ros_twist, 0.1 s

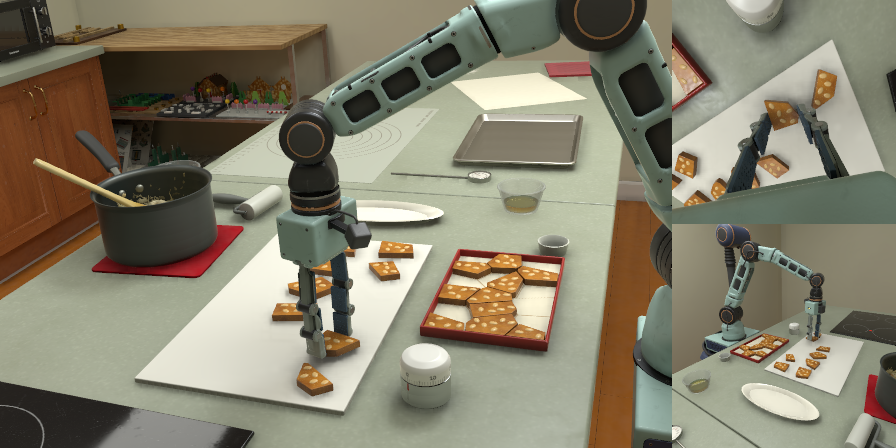R 491 144 42, 0 0 -100, 27 96 0, 48. Base. Camera 130 945 574, 36 -85 -39, -93 -36 -8

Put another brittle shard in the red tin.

twist: {linear: {x: -0.098, y: -0.051, z: 0.046}, angular: {x: 0.00, y: 0.01, z: -0.52}}
gripper: {position: 0.043}
cmd_vel: {linear: {x: 0.000, y: 0.000}, angular: {z: 0.00}}
